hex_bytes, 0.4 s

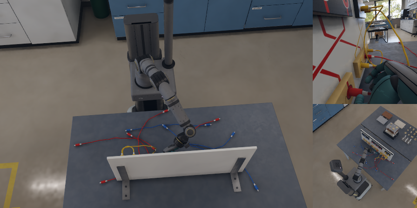R 10 1496 573, -7 63 -78, -100 0 10, 16, tips 14 20 90, 14 59 91, 5 37 65. Base. Camera 1574, -3 84 54, 100 3 0

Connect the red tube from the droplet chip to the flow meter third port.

82E82B69E800800800CF18008008008008008007FE8077E9800800800
